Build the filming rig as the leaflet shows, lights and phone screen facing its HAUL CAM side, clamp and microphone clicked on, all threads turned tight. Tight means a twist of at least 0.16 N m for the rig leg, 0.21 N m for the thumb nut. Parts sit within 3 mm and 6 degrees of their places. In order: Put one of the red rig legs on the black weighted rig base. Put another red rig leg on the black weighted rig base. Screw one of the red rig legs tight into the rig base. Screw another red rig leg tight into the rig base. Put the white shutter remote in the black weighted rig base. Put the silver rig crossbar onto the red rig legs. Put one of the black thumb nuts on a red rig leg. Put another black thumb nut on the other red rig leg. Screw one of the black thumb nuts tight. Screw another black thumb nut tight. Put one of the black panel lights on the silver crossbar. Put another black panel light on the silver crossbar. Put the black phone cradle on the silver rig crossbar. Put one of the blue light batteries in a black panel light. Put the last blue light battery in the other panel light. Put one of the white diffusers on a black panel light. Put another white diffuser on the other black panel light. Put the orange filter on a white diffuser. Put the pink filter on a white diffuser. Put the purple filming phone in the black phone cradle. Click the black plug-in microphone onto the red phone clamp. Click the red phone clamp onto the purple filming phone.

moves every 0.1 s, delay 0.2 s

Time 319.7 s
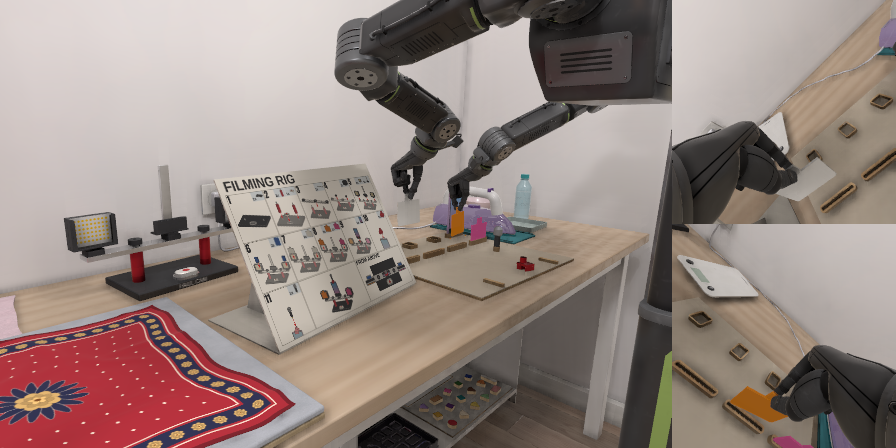C513 R582553558499600500436500577000t512531604i514542605m505537555r492534550l482534545e666477549 L543538527501600500564500423000t513468605i514456605m505463555r491465549l482466545e510467456

R446460494t502507498r500501499 L438465513e482473479
R445461494500502500500 L434468509500502500500e482483475
R445462494 L435467501
R446463494500502501500 L440464487501502501500
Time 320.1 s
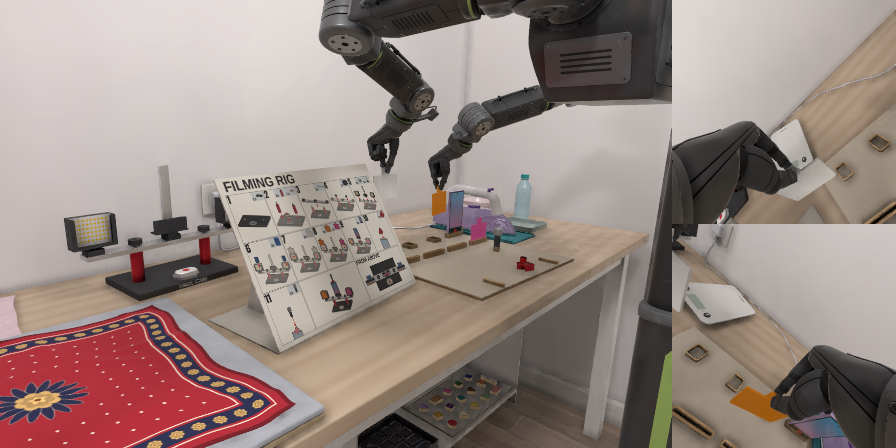C513 R565539557500600500438500578000t512531604i514542605m505537555r492535549l482534545e652474552 L525526531501600499563499423000t513468605i514456605m505463555r491465549l482466545e504457450

R448464493 L447462475501503501500
R456469494 L458465471
R465475495501501500500 L470472472500502500500
R479484497 L483482481
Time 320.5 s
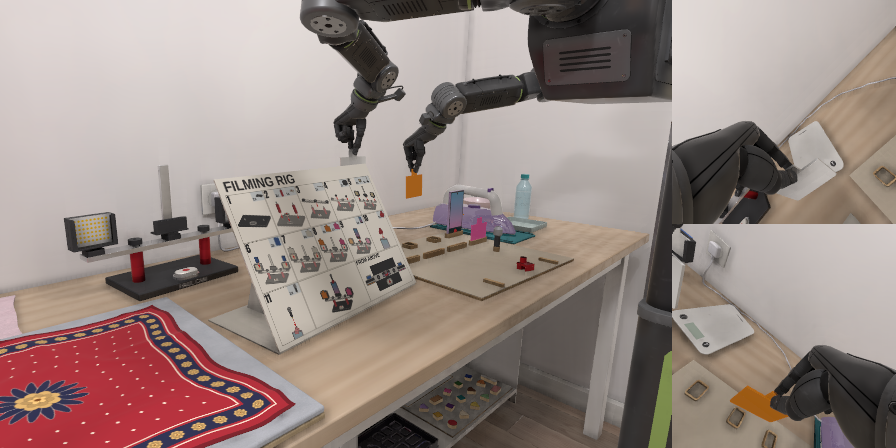C513 R548528555500600499439501579000t512531604i514542605m505537555r492535549l482534545e637472553 L506514526500600500561500421000t513468605i514456605m505463555r491465549l482466545e497451437

hold
hold
R501498500 L501499499
hold
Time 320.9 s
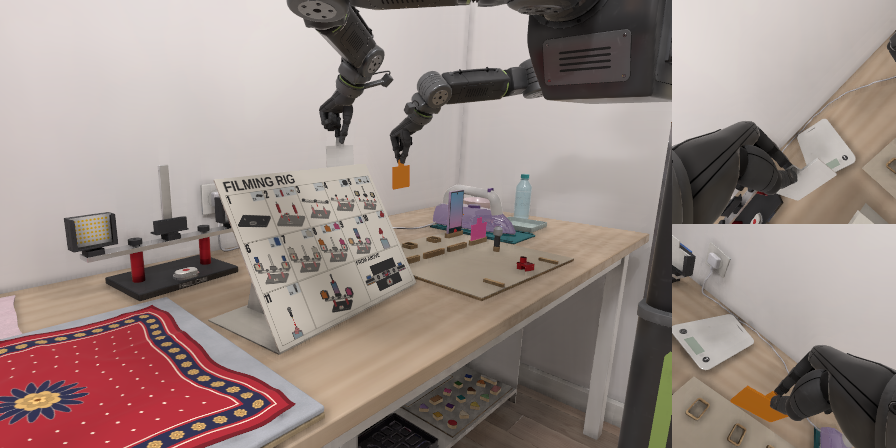C513 R543524555500600500440500580000t512531604i514542605m505537555r492535549l482534545e631471552 L502510521500600500560500420000t513468605i514456605m505463555r491465549l482466545e494449431

hold
hold
hold
L501500499
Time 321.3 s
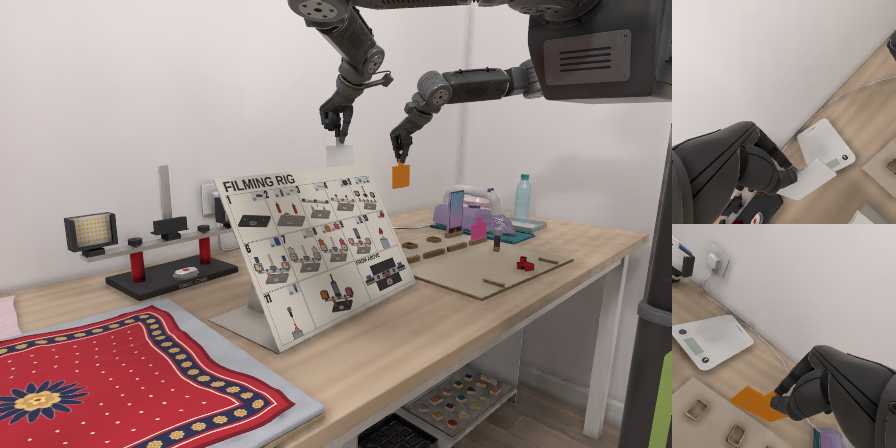C513 R543524555500600500440500580000t512531604i514542605m505537555r492535549l482534545e631471552 L502510521500600500561500420000t513468605i514456605m505463555r491465549l482466545e494449431

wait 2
B501502501
L501499498 B503508503
B507517507
B510527511
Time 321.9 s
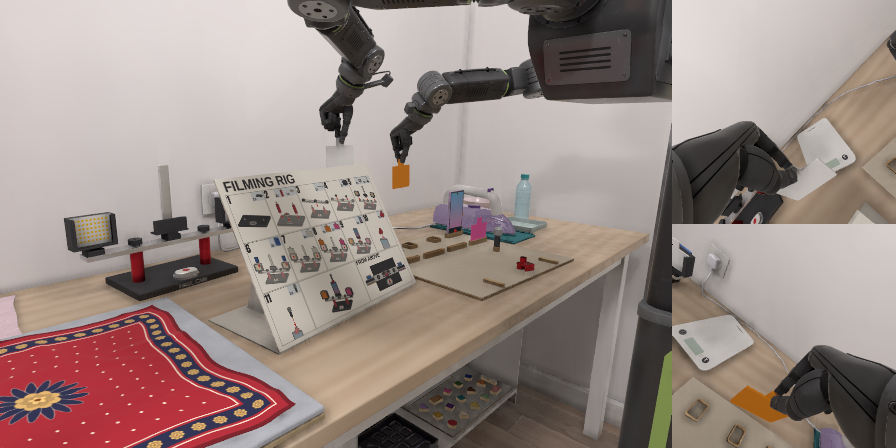C513 R542524555500600500440500580000t512531604i514542605m505537555r492535549l482534545e630471552 L501510521500600500561500421000t513468605i514456605m505463555r491465549l482466545e493449430

B514536514
B517544517
B519551521
B521557523
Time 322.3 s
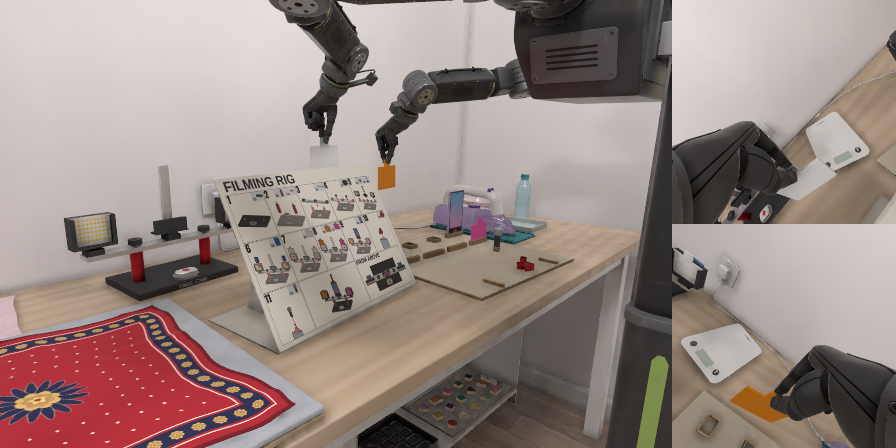C513 R526524547500600500437500578000t512531604i514542605m505537555r492535549l482534545e611471546 L486510512500600500563500423000t513468605i514456605m505463555r491465549l482466545e479449419

R501499498 B523561525
B524564526
B525567527
B525568527
